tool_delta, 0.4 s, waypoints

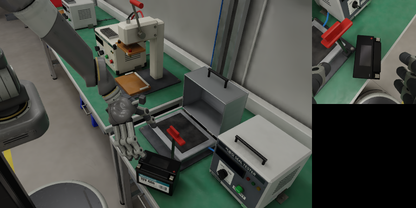R -37 603 562, 53 83 -20, -36 1 -93, 130, tips 0 -77 176, 30 75 178, 0 75 178, -30 76 178. Camera 810, 0 63 78, 100 -1 0

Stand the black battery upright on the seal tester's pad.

R498506504498500503501t500500500i500500500m500500500r500500500
